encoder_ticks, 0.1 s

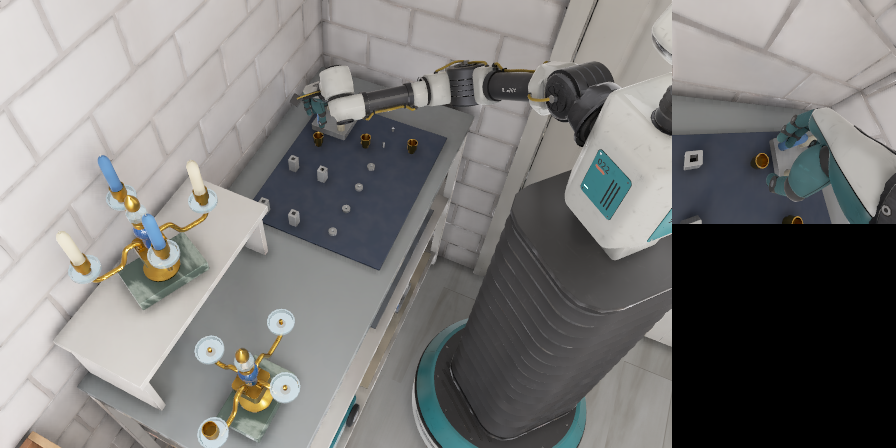R joints 4 55 79 19 -81 79, 360 -680 134, -3 1 -100, 8 -100 -1, 45, tips 15 17 124, 24 77 125, 7 77 126, -10 40 66, -22 39 59. Torso joints 458. Base. Camera 751 414 1272, -22 -53 -82, -92 39 -1
2095,2679,2949,2267,1121,2952,45,15,17,124,24,77,125,7,77,126,-10,40,66,-22,39,59,458,0,0,2048

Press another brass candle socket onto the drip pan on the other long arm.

2111,2627,2868,2206,1187,2955,45,15,17,124,23,77,125,7,76,126,-10,40,66,-21,39,59,458,0,0,2048
